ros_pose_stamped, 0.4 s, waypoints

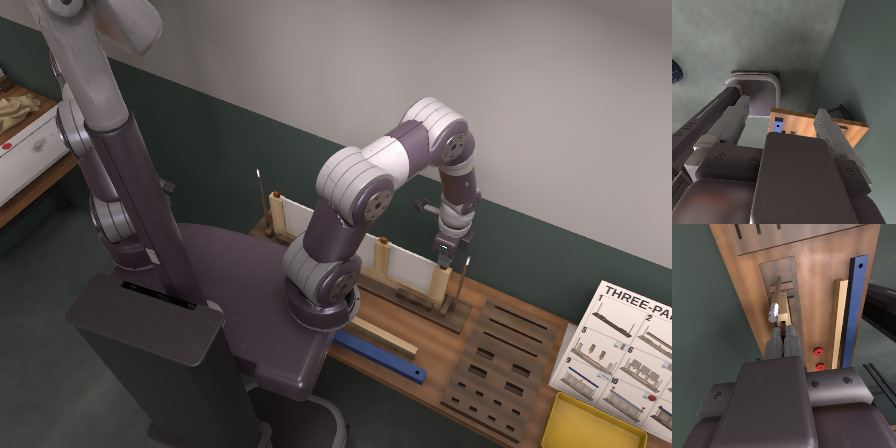R 368 -370 225, 0 0 -100, -99 17 0, 7. L 271 373 203, -1 -1 -100, 99 -17 -1, 94. Base. Camera -400 -393 1276, 58 22 -78, 34 -94 -2
right_pose: {position: {x: 0.3681, y: -0.3704, z: 0.2250}, orientation: {x: -0.644, y: 0.765, z: 0.000, w: 0.000}}
right_gripper: {position: 0.0070}
left_pose: {position: {x: 0.2706, y: 0.3732, z: 0.2034}, orientation: {x: -0.764, y: -0.646, z: 0.005, w: 0.000}}
left_gripper: {position: 0.0940}
base: {forward: 0.0000, left: 0.0000, turn_left: 0.000}

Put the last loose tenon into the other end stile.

right_pose: {position: {x: 0.3686, y: -0.3710, z: 0.2142}, orientation: {x: -0.644, y: 0.765, z: -0.001, w: 0.000}}
right_gripper: {position: 0.0000}
left_pose: {position: {x: 0.2703, y: 0.3733, z: 0.2034}, orientation: {x: -0.764, y: -0.646, z: 0.006, w: 0.000}}
